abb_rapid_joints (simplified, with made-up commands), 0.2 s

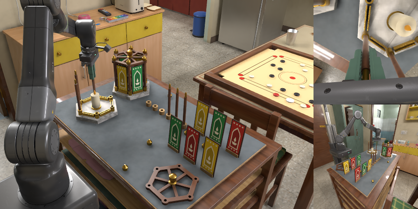R joints -49 50 66 0 64 99, 503 410 152, 0 0 -100, -77 -64 0, 11. Torso joints 505. Base. Camera -136 -717 830, 57 61 -55, 74 -68 0
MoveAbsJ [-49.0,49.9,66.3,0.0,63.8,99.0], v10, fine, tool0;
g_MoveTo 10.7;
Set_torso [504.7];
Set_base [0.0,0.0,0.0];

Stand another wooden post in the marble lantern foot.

MoveAbsJ [-49.0,49.9,66.2,0.0,63.9,99.0], v10, fine, tool0;
g_MoveTo 27.7;
Set_base [-0.1,0.2,0.0];
